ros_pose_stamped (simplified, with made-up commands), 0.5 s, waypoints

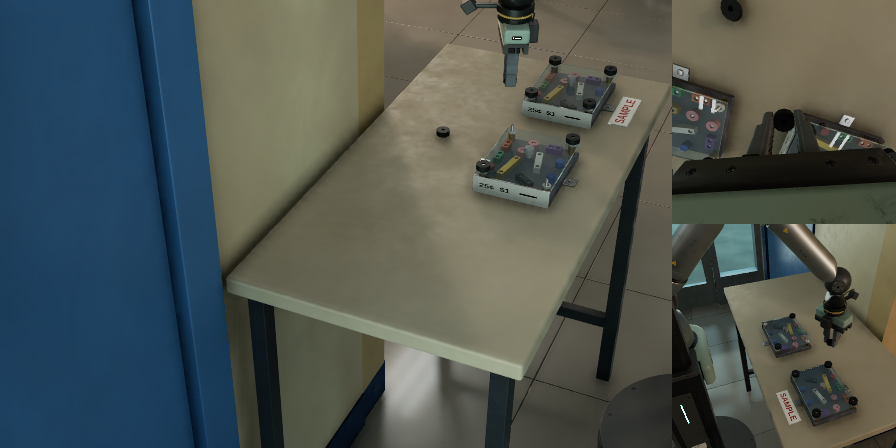R -128 -497 898, 0 -1 -100, -92 -40 0, 23. Camera 1689 48 1849, -73 -38 -57, -44 90 -3
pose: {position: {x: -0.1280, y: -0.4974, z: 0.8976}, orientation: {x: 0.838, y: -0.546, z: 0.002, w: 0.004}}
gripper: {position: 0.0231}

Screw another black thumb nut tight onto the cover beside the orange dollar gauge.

pose: {position: {x: -0.0919, y: -0.4817, z: 0.9016}, orientation: {x: 0.999, y: -0.046, z: -0.001, w: 0.002}}
gripper: {position: 0.0002}
